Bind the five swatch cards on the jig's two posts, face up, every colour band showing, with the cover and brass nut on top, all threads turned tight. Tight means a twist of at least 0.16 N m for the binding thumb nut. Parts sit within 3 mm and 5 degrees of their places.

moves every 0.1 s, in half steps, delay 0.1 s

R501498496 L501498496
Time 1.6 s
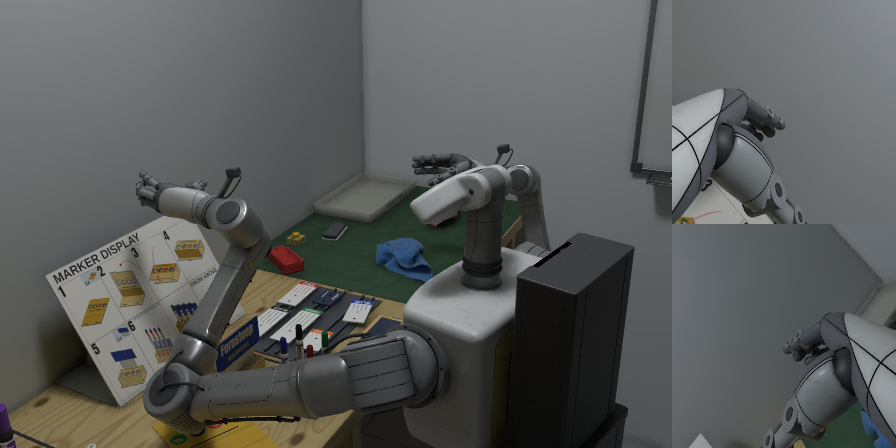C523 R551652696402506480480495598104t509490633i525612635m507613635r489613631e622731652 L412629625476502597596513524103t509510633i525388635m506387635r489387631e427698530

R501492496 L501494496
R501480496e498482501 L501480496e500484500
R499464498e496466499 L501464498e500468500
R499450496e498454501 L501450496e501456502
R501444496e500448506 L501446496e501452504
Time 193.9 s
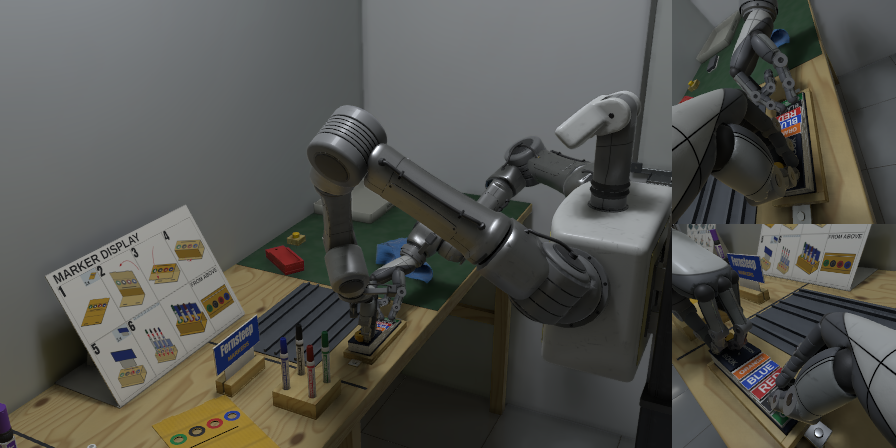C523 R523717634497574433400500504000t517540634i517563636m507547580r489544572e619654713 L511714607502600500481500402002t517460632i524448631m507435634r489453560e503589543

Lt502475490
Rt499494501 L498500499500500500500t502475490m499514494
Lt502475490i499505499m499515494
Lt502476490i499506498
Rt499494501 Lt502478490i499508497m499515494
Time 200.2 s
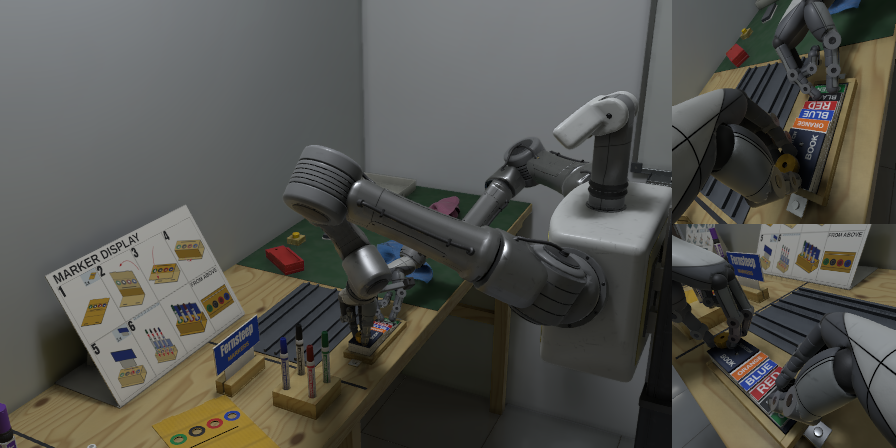C523 R523718634497574433400500504001t516538634i517563636m507547580r489544572e620655713 L508714607501600500528499404016t516466634i525434635m506433635r489454561e494599528

L504500501500522500500t502470488
L504500499500534500500t502470488
L502500501502538501500t502470488
L502498499502532501500t502470488
L502498499500520500500t502470488
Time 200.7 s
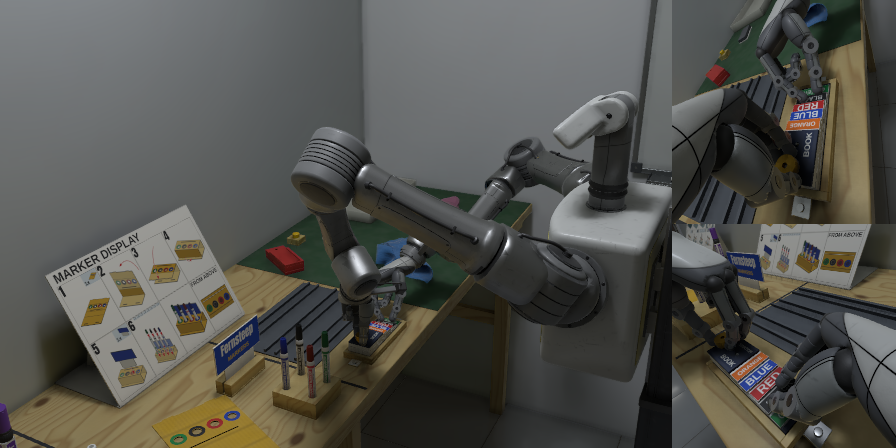C523 R523718634497574433400500504001t516538635i517563636m507547580r489544572e620655713 L508714607501600500506500400016t516466634i525434635m506434635r489454561e497594533

Lt502470488
Lt501470488
Lt501470488
Lt500481494i499508498m500508497
Rt500502499 Lt500497499i500501499m500502499
Lt500501500i500499500m500499500
hold
Lt500500499i500499500m500499500
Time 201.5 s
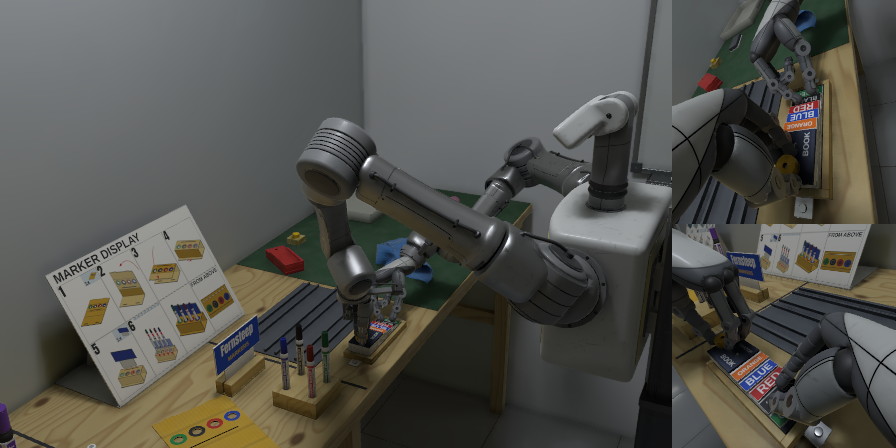C523 R523718634497574433400500504001t516538634i517563636m507547580r489544572e620655713 L508714607501600500501500400019t515468634i525433635m506433635r489454561e500591536

Li500499500m500499500
L501500498t500503500i500496500m500496500
Lt499506500i500492500m500492499r500502504
Lt499507500r500503507
Rt500502500 Lt499503500m500496500r500503507
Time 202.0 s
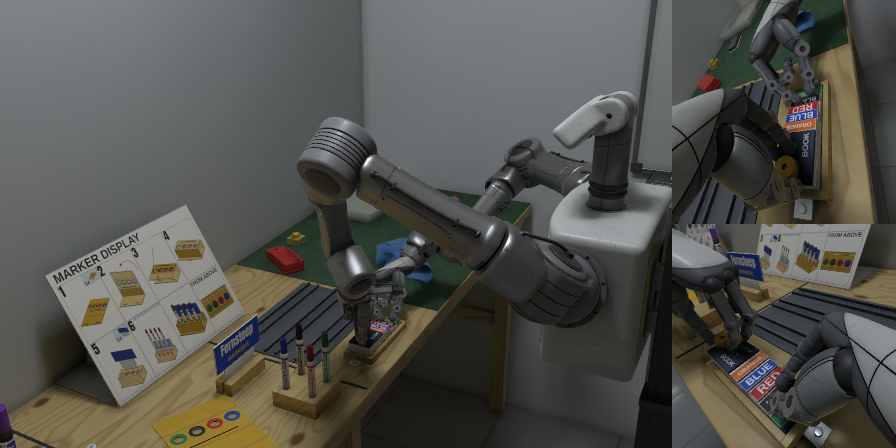C523 R523718634497574433400500504000t517538634i517563636m507547580r489544572e620655713 L508714607501600500500500400030t515473634i525427635m506426635r489455563e500591537

Lr500501506
Lm500501500r500500504
Lt500499500
hold
Lr500500501
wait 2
R501494496 L501492498
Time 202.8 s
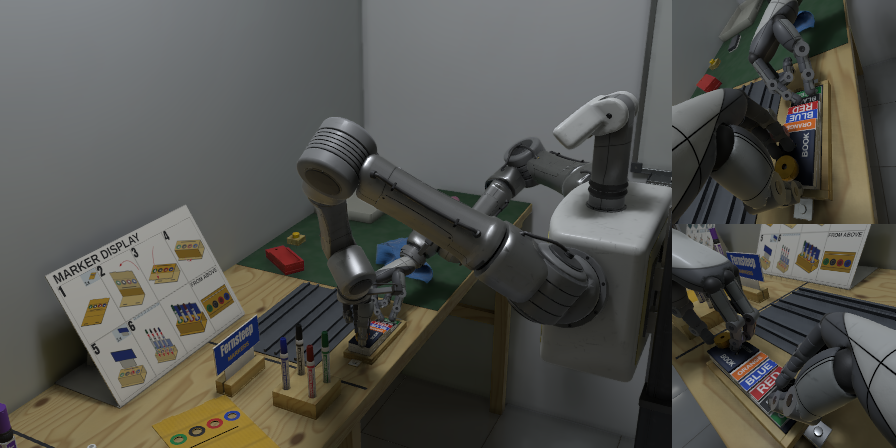C523 R523718634497574433400500504000t517539634i517563636m507547580r489544572e620655713 L508714607501600500500500400034t514475634i525424635m506424635r489457571e500591537

R501486496t500499500i500502500 L501482496t500502500i500497500m500497500
R502472501t499495500i499505500 L500466494t499506500i500494500m500494500
R507460506t498491500i499508500 L498448491t499509500i500491500m500491500
R514446517t498489500i499510500 L494430486t498510500i500490500m500490500
R519438528t498488500i500511500 L492420479
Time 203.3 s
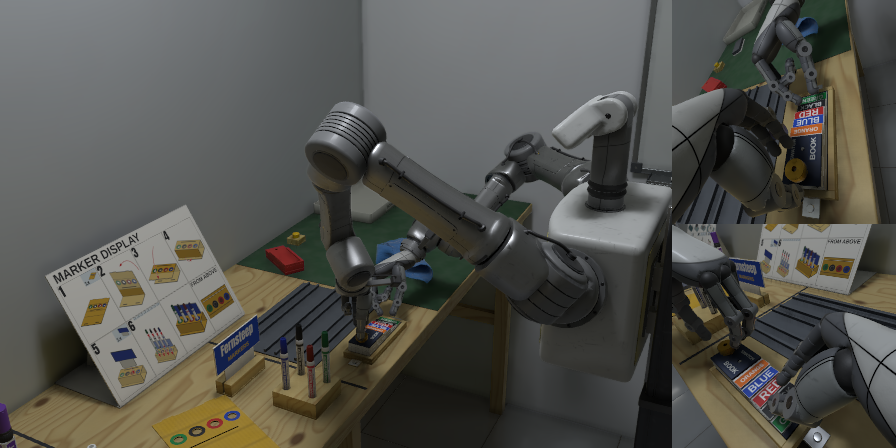C523 R523713634497574433400500504006t516535634i517567635m507547580r489544572e621650714 L508707606501600500500500400044t514480634i525419635m506419635r489457571e505583537

R522432538t498488500i500512500 L490420476e570426502
R525432543t498488500i500512500 L488428476e554444485
R524440540t498489500i500511500 L489448480t500501500e535466481
R522450533 L494468486e520482489
R514464523i500504500 L498486493e509492498
